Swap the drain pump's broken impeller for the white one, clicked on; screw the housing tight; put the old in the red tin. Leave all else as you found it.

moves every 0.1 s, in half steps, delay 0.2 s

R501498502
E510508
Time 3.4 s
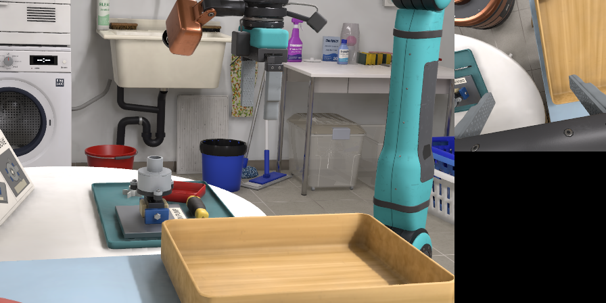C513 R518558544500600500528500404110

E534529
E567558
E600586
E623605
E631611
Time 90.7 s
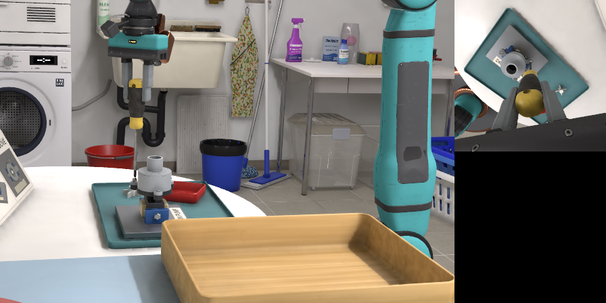C513 R460569628500600500406500534031

R501506502500412500500
R501504502500378500500
R502504500502362500500
R502504500502358500500
R500504502500356500500
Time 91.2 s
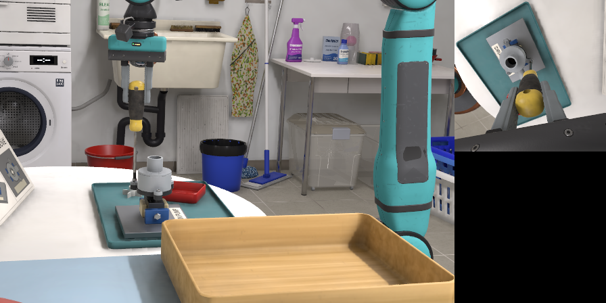C513 R459570628500600500401500487031

R501504503500356500500
R500504503500356500500
R503504500501356501500
R503504501501356502500
R501504502500356500500
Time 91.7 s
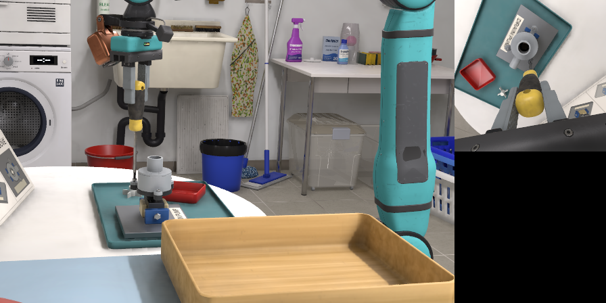C513 R459570629500600500458500409031

R500504502500356500500
R500504502500356500500
R500504500500356500500
R500504500500356500500
R500504500500356500500
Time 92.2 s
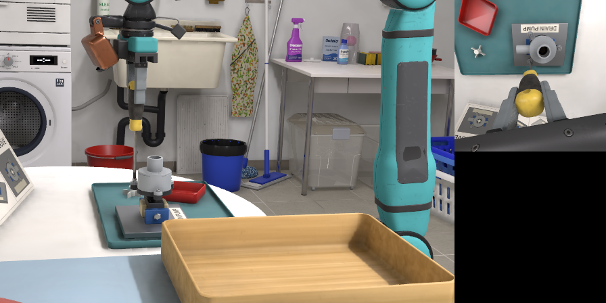C513 R459570629500600500555500416031

R503504497501356502500
R504504498501356502500
R500504500500356500500
R500504500500356500500
R502504500500356500500
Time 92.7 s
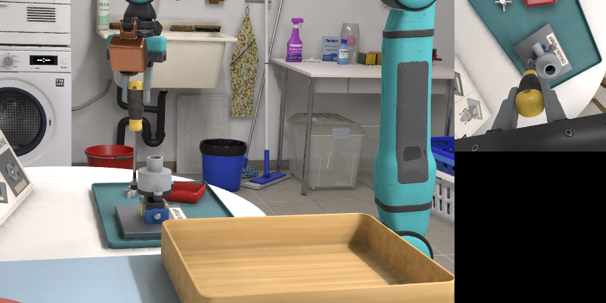C513 R459570628499600500600501502031

R503504497502356501500
R504504498502356501500
R501504501500358500500
R503498500500392500500
R503490501
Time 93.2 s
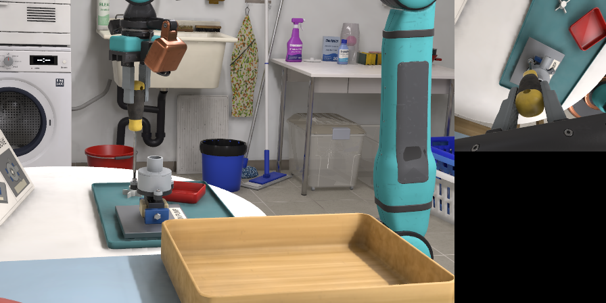C513 R459570628500600500543500590031

R501488498502510499500
R502488500500572500500
R500492500500616500500
R500496500500636500500
R500496500500640500500
